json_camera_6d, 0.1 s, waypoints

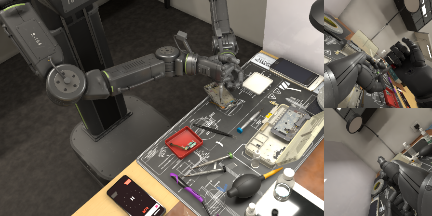R 212 -135 879, 93 -33 15, 34 66 -67, 0, tips 46 84 65, 19 39 47, 4 38 45, -11 35 39, -24 36 54. L 173 -64 929, -59 65 -48, -80 -39 46, 12, tips 14 -22 91, 15 -57 92, 6 -36 62, -8 -34 55, -18 -33 50. Base. Camera 763, -11 -65 -75
{"right": {"position": [0.212, -0.135, 0.879], "rotation": [-0.123, -0.676, -0.727, 0.337, 0.661, -0.671], "gripper": 0.000, "thumb": [0.046, 0.084, 0.065], "index": [0.019, 0.039, 0.047], "middle": [0.004, 0.038, 0.045], "ring": [-0.011, 0.035, 0.039], "little": [-0.024, 0.036, 0.054]}, "left": {"position": [0.173, -0.064, 0.929], "rotation": [-0.108, -0.655, -0.748, -0.797, -0.392, 0.459], "gripper": 0.012, "thumb": [0.014, -0.022, 0.091], "index": [0.015, -0.057, 0.092], "middle": [0.006, -0.036, 0.062], "ring": [-0.008, -0.034, 0.055], "little": [-0.018, -0.033, 0.050]}, "base": [0.000, 0.000, 0.000]}

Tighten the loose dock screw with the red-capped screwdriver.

{"right": {"position": [0.212, -0.135, 0.879], "rotation": [-0.117, -0.668, -0.735, 0.338, 0.670, -0.662], "gripper": 0.000, "thumb": [0.046, 0.084, 0.066], "index": [0.020, 0.041, 0.047], "middle": [0.004, 0.040, 0.044], "ring": [-0.011, 0.037, 0.039], "little": [-0.024, 0.037, 0.053]}, "left": {"position": [0.209, -0.067, 0.925], "rotation": [-0.109, -0.654, -0.748, -0.922, -0.214, 0.322], "gripper": 0.013, "thumb": [0.014, -0.021, 0.091], "index": [0.015, -0.057, 0.092], "middle": [0.006, -0.036, 0.062], "ring": [-0.009, -0.034, 0.055], "little": [-0.018, -0.033, 0.050]}, "base": [0.000, 0.000, 0.000]}
